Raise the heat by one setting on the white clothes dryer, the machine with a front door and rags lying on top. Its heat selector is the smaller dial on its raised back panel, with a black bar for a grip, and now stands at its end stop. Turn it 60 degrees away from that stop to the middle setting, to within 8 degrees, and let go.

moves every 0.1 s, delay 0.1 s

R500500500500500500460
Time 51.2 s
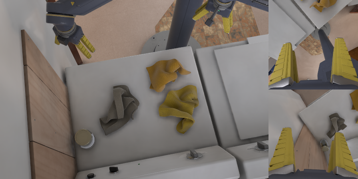C572 R439757379500600500590500456110e515669408 L577759407500600500410500544110e660710386

R501502495501496502460
R503504488501491504460
R506508477503481507500
R508512465505469511500e517513489
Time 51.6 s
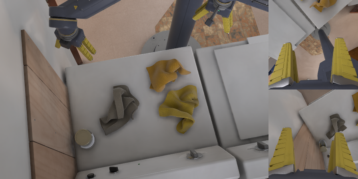C572 R440758374494600502595506470104e518672405 L577759407500600500410500544110e660710386

R509516457507461513460e518516488
R509516454508458513460e517517488
R508516454509458513460e516519487
R506516454509458515460e517520487
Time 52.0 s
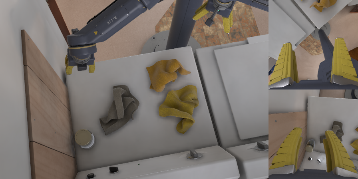C572 R444765355473596504592524532053e525680400 L577759407500600500410500544110e660710386

R505518454509458516500e517521487
R505519453509458518500e518523487
R503520453509460520500e519525488
R502520454508461522500
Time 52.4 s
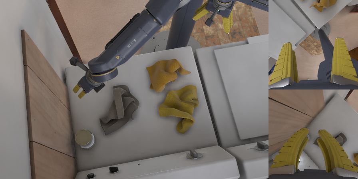C572 R445774335449586494547534581027e533690394 L577759407500600500410500544110e660710386

R502520455507461523500
R502519456507461524500
R503517458506461524500
R506516459505461525500
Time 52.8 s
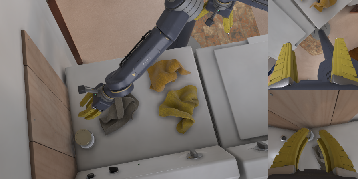C572 R447782315434567467482528594027e539702389 L577759407500600500410500544110e660710386

R509515462504461525500
R512515465504460524500
R514513468505460523500e497522492
R517513471505460523500e494524491
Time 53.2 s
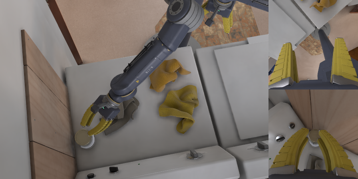C572 R452788299442548434426504567027e540712386 L577759407500600500410500544110e660710386

R520514474505460523500
R519514478505461523500
R519515481504461525500
R518516482504462526500
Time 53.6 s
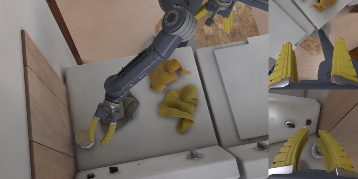C572 R461795289473539412406470515027e536724382 L577759407500600500410500544110e660710386

R516518483503463528500
R514518483502464530500
R513520484500468529500e477534494
R511519485498472526500e478532496
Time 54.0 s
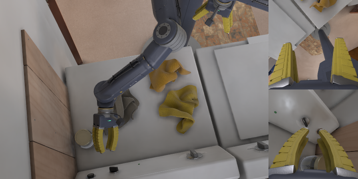C572 R468803281505539408432434469027e528739379 L577759407500600500410500544110e660710386

R507515489498479520500
R504510493498487514500
R501505496498493507500
R500502498
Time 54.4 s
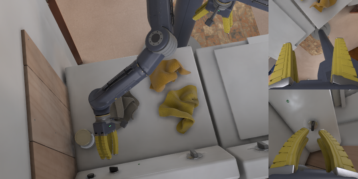C572 R471808278517538409456420458027e522748378 L577759407500600500410500544110e660710386

hold
hold
R504503490
R508507480
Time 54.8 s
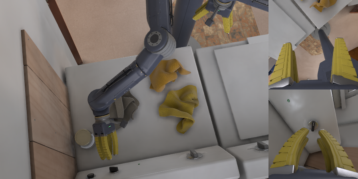C572 R471808276517538409457420458027e522749378 L577759407500600500410500544110e660710386

R509510476
R506508476500501500492
R504507482
R503504489
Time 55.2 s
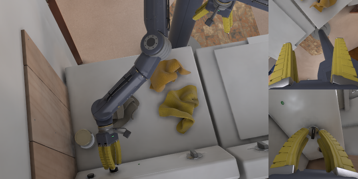C572 R474812266517539409457420458027e518756379 L577759407500600500410500544110e660710386

R501502496
hold
hold
R500500500500500500479
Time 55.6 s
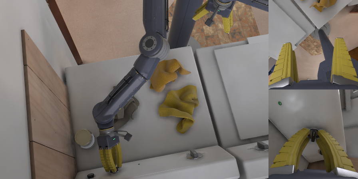C572 R475813265517539409456420458021e517757379 L577759407500600500410500544110e660710386

hold
hold
R500500500
hold
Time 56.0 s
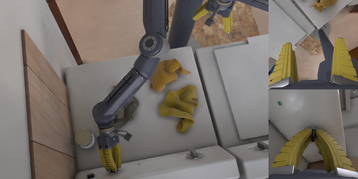C572 R475813265517539409456420458009e517757379 L577759407500600500410500544110e660710386

hold
R500500499501502495500
R500500499502505488500
R500500499503508482500
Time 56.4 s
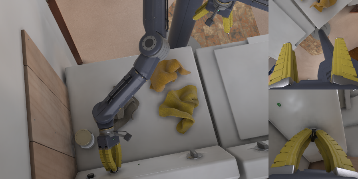C572 R475813265517539409449425459009e517756379 L577759407500600500410500544110e660710386

R500500499504510477500
R500500499505510474500
R500501499505511473500
R500501499504511474500e496496500
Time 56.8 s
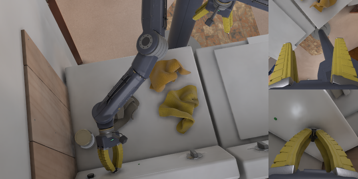C572 R475813265517539409420452465009e514752379 L577759407500600500410500544110e660710386

R500501500505511474500e499500500
R500501500505510474500e499501500
R500501499504510476500e500502500
R500501499503508481500e502503500
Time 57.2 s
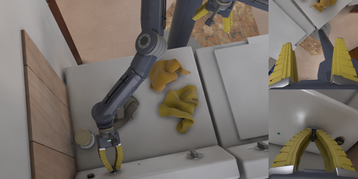C572 R475813265517538409403488477009e514752379 L577759407500600500410500544110e660710386

R501501500502505488500e501502500
R501501500501502494500e500501500
hold
hold
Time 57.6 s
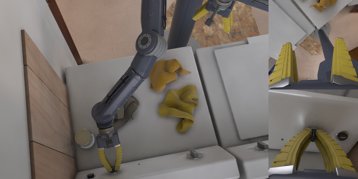C572 R474813265517538409402500482009e514752379 L577759407500600500410500544110e660710386

R501501499500500500514
hold
hold
hold
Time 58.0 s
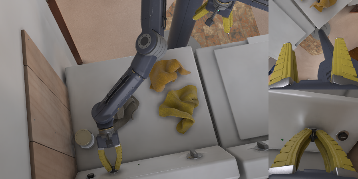C572 R475813265517538409402501482019e514753379 L577759407500600500410500544110e660710386

hold
hold
R499500501500500500540
R499498505500500500540
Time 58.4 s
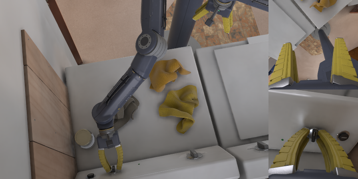C572 R475813265517538409402501482033e514753379 L577759407500600500410500544110e660710386

R498496510500500500537
R498494519
R498493527
R500494532
